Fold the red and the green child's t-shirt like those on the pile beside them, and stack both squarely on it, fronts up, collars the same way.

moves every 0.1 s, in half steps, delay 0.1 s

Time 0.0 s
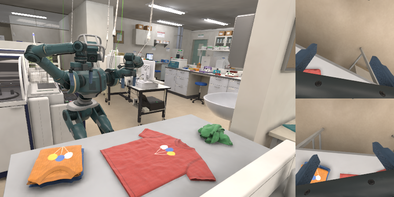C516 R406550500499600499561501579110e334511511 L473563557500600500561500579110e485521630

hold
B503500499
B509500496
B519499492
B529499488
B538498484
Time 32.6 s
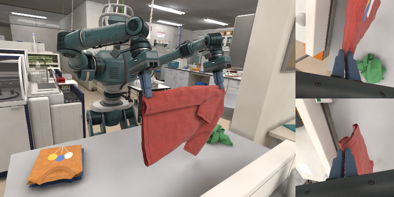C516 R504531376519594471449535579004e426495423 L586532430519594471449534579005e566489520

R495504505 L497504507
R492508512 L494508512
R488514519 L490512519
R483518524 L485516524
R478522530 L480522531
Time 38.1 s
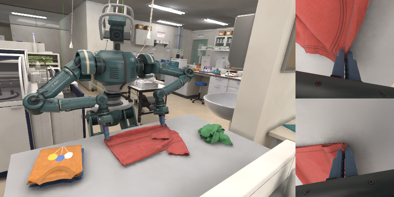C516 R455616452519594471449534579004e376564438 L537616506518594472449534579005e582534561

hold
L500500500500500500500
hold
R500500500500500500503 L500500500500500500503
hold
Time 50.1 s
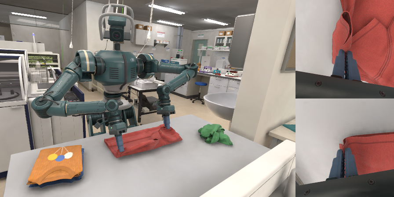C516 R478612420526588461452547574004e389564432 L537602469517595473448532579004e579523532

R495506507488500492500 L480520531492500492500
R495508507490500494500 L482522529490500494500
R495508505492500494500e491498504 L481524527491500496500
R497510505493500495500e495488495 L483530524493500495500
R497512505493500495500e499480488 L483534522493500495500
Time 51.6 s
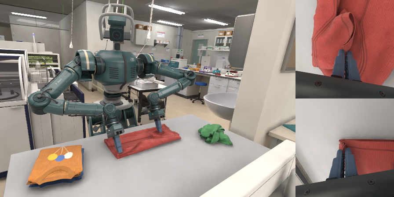C516 R477615423532581451456559568004e387559429 L530614480525589462451545574004e578535531

R498500502510502506505 L490500512502502502506
R500498502512500508500 L490500512505502505500
R500498502512500508512 L494500508507500505511
R498500502512500510500 L497500505507500505500
R498500500512500510503 L498498502507500505503
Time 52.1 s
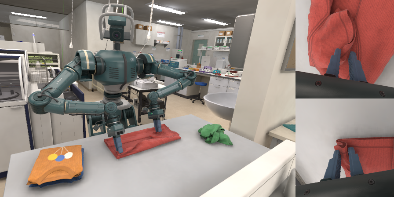C516 R476615423526588459453548574018e389558428 L528614482522591466450541577018e578535532

R500498500
R500498502504500501500 L500500500502500502500
R498500502507500503500 L498500502505500503500
R497500503510500508500 L497500505507500505500
R495500507512500510500 L495500507510500506500
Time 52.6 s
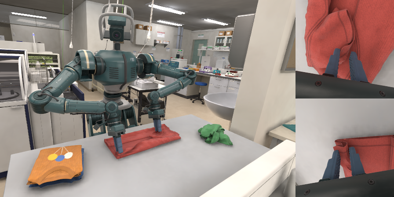C516 R476615424522592466451540577020e391557427 L527614483519594470449535579021e578533532

R496500509512500510500 L494500510510500506500
R494500510512500510500 L494500510510500506500
R492498510514498509503 L492500512510500506500
R490500512514500507500 L492498512510500506500
R490500512512500508500 L492498512510500506500
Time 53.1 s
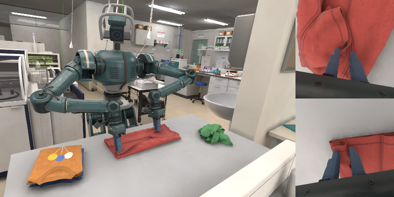C516 R474615427514597479448525581023e392556426 L526613486513597480447524582021e579532532

R491500514512500510500 L490500512510500506500e502492498
R491498514512500510500 L491500514510500506500e502490498
R487498517512500508500 L489498517510500506500
R486498520512500508500 L488498519510500506500
R486498520512500508500e501492496 L488498519510500506500
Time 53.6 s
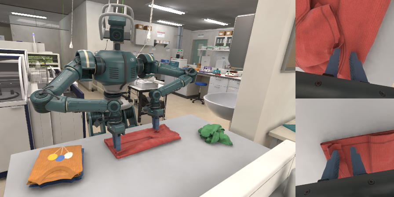C516 R471615432506599491446511584023e393555426 L523613491508599488446514583021e579531532

R489498517510500508500 L489498515508500506500
R492498512508500506500 L492496510507500505500
R495496507507500505500 L495494507505500503503
R497492505 L499492504502500502500
R497488505502500502500 L499490504502500502500
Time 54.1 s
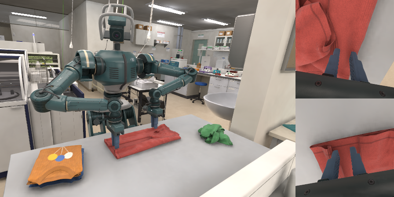C516 R469614434502600497446504584023e394554425 L521612493505600493446509584024e579530533

R497484507502500502500 L499486504502500502500
R497480505502500502503 L501484504
R498476502502500502500 L501482504502500502500
R498474502502500502500 L500480502
R500472502502500502500 L502478502502500502503
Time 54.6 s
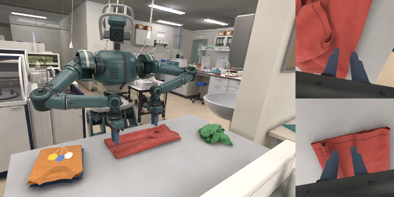C516 R469608435501600499446502584026e394552424 L521607494503600495446506584024e580527534

R500474502503500503500 L502478502
R500484502 L500486502
hold
L500500500
hold
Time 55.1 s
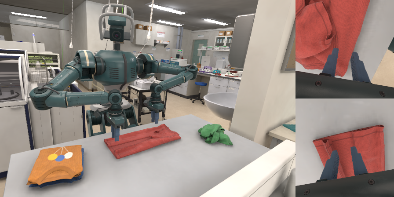C516 R469604436500600500446500584026e395551423 L522604494503600495446505584027e580525535

hold
hold
B499502498
B498507492
B497515483
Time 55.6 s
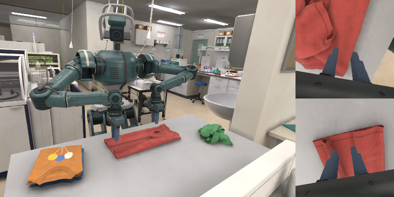C516 R468604436500600500447500585026e394551425 L522604494503600495447505584027e581526535

B496522474
B495528467
B495531463
B494533462
B494532462
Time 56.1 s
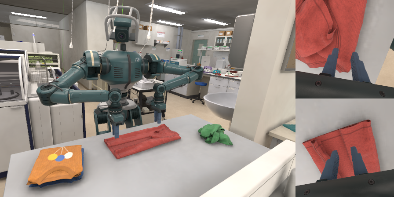C516 R468604446500600500459500591026e393551442 L528604496502600495458505591027e591526529

B495530465
B496525471
B497518478
B498511486
hold
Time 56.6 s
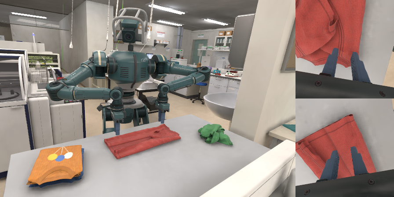C516 R468604452500600500467500594026e393551457 L532604497502600495466506594027e599526523

hold
hold
hold
hold
R505498505500496500500 L503498497500496500500
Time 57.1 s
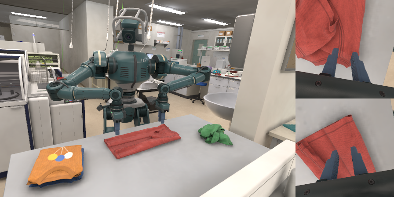C516 R467604452500600500466500594026e393551457 L532604497502600495466505594027e599526523

R512496510500490500500 L509496494502490500500
R520494518498482500500 L514494489502482502500
R526494523498476500503 L517492486502476502500
R531492528498470498500 L521492485502470502500
R536492531498468498500 L523492483504468501503
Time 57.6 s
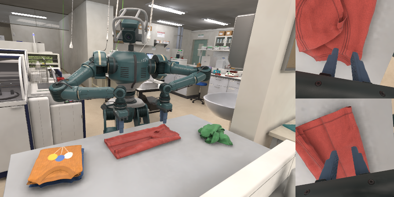C516 R473603457500600499450501587029e398552455 L536603494502600497450503586027e600525526

R540492534496466499500 L523492483505466503500
R542494533496466501500 L523494483505466503500
R540494534498466500500 L523496483502466502500
R540496532498466498503 L521496483502466502500
R542496533498466498500 L521496483504466501500
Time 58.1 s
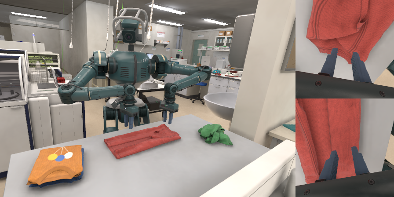C516 R484601465501600496426503567032e411553452 L542601489500600501425499566030e602525529

R542496533498466498500 L519498483504468501504
R542498533498466498500 L519498483504468501500e503494503
R542500533498466498503 L517498484505466503504e500496502
R544500533498468498500 L515498484503466503500e501500504
R546500533496468501500 L515500484502466502500e500502502
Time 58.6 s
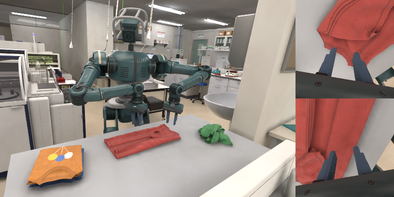C516 R496601474503600495409505540035e425554451 L547600485497600505409495540035e602524530

R547500535496466501500 L515500486504466499500e500498498
R547500535496466501500 L513500485504466499500
R547502535496466501500 L511502485504466499503
R547504535496466501503 L511504487504468499500
R547506535496466501500 L511506487504468499500
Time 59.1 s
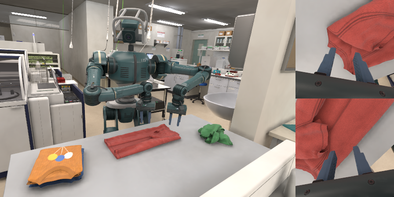C516 R509601483503600492401504509035e441553453 L550601481496600508401495510038e602525529

R549506534496466499500 L511508487504466499500
R549508536496466499500 L511510487503466497500
R551510536496468501500 L511510487503466497500
R551512536496468501500 L510510488504466499500
R551512536496466501500 L510512490504466499500
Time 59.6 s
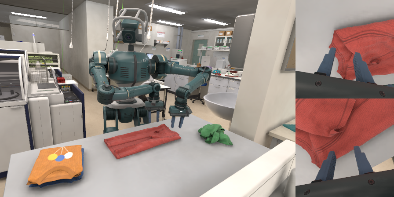C516 R524604494505599490403503475038e457552458 L554604477494599510403497474038e601526528

R551514536496466501500 L508514490504468499500
R551514536496468501500 L508514490504468499503
R548514532496470499500 L506514490503470497500
R542510530498474498500 L506512490503474497500
R532508522498480500500 L503510493502480500500
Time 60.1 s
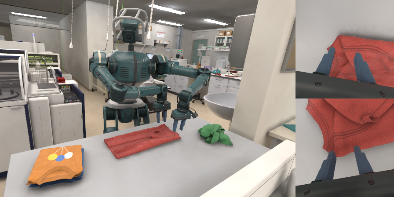C516 R537607502507599489414500450038e470551466 L555607474493599512414500449041e600528526

R522506516498486500500 L503506495500486500500
R512504508 L502504500
L502502500500498500500
L500500500
hold
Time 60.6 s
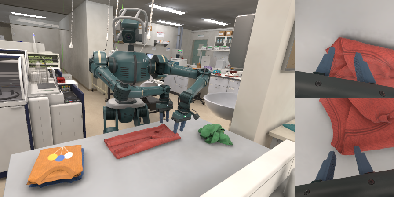C516 R539608504507599488416500446038e473550468 L556608474492599512416500445041e600529526

hold
hold
R498512498498498502504 L498510500498500502500e500498500
R496522499499498504505 L496522499497500505503
R496526499497500505500 L498526498497500505500
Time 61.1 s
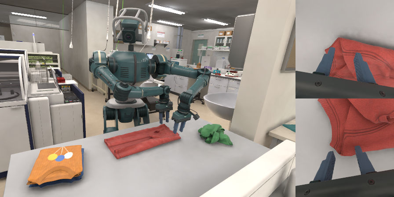C516 R538610504506599488416498445043e473551469 L555610474490599510416498445041e600529526

R496526499497500505500 L498526498497500505505
R494526499497500505500 L498526498497500505500
R496524501497500505500 L496524501497500505500
R498514500 L498514500
R500504500498500500503
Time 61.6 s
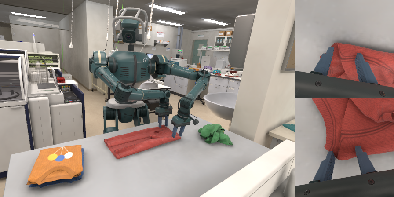C516 R537616504502599485417493445043e474553471 L555616474487599508416493446046e600533527

R500500498
R500500498500500500500
R500500500500500500497
hold
hold
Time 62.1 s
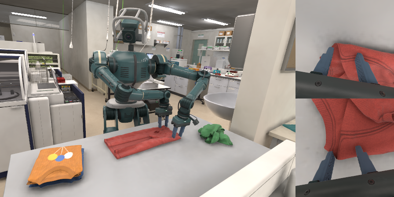C516 R537616503502599485416493445043e474553471 L555616474487599508416493446046e600533527

hold
L498502500
R500504500 L498504500
R500506498 L498506500
R500506498500500500503 L500506500
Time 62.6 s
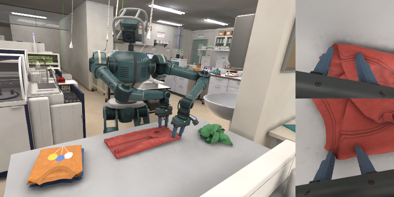C516 R537617503502599485417493445043e474553471 L554617474487599508416493446046e600533527

R500506498 L500508500
R500506500 L500508500
R500506500500500500497 L500506500
R500506500 L498506502
R500506498500500500490 L498508502500500500490
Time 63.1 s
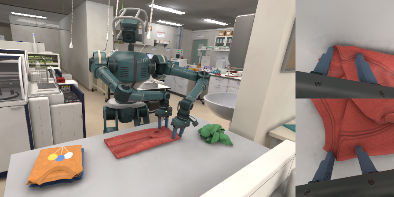C516 R537618503502599484417493445043e474554471 L554618474487599508416493446046e600534527

R500506498500500500495 L498508500500500500490
R500508498502500500504 L498508500500500500495
L500508500500500500504
R500506498500500502492 L500508502500500500497
L500508502
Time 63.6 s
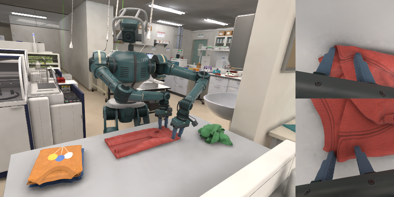C516 R537619503501599485417493445034e474554471 L554619474487599507416493445036e599534527

hold
L500506500
R500504498500502498495 L500506502502500502493
L500506500
R500506498502500500500
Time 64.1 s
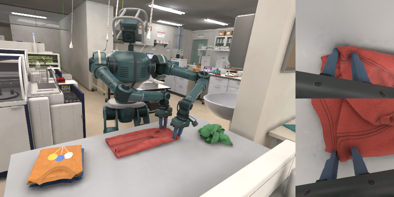C516 R537618503502599484416493446027e473554471 L554619474487599508416493445027e599534526

L500506502
R500506500500500500494 L500506502500500500494
R498506498
L500508502
hold
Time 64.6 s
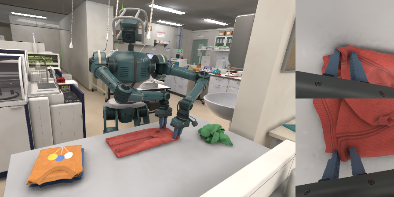C516 R537618503502599484416493446021e473554471 L553619474487599507416493446021e599534527

R500504500502500500494 L500506502502500500494
hold
R500506500 L500508502
hold
R500506500500500500494 L500506502500500500494
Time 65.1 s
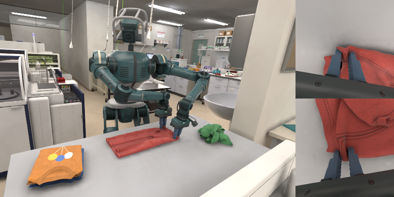C516 R537618503502599485416493445016e473554471 L553619474487599508416493445016e599534526

hold
R500506498 L500508502
hold
R500506500500500500496 L500506500502500500497
L500506500502500500497
